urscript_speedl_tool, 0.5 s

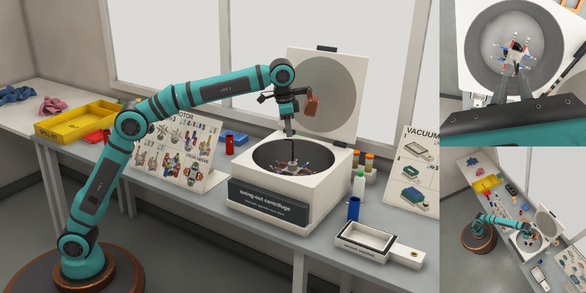R 227 670 1481, 15 99 0, 8 -2 100, 22. Base. Camera 1773, -1 44 90, 100 3 0

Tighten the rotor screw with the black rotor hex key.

speedl(in_tool([0.007, 0.007, 0.051, 0.01, 0.13, 0.18]), a=5)
rq_move(204)
set_base([0.000, 0.000, 0.000])
